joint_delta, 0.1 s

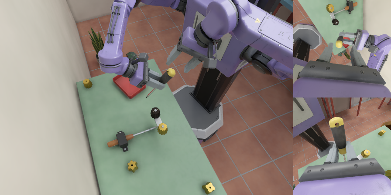R joints 116 11 61 69 31 -104 107, 446 63 243, -63 53 -57, 59 80 8, 27. L joints 146 50 76 114 -25 -95 -43, 411 106 368, 29 -30 -91, 64 -65 42, 56. Torso joints 676. Base. Camera 713 376 823, -27 -43 -86, -81 58 -3

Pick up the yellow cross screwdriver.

R509518501518535536545473
